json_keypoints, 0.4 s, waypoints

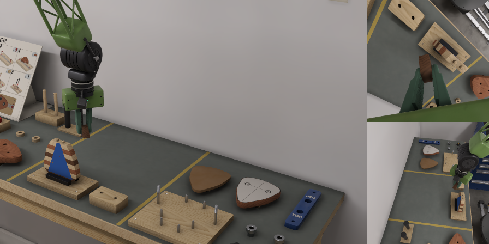R 681 73 171, 0 0 -100, -87 50 0, 17. Base. Camera -346 -1028 883, 74 53 -41, 60 -80 4
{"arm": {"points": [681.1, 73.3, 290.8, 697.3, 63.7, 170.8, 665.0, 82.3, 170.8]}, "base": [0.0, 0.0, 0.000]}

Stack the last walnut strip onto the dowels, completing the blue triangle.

{"arm": {"points": [672.0, 99.1, 291.2, 681.8, 96.6, 171.2, 662.2, 100.8, 171.2]}, "base": [-0.1, 0.5, 0.000]}
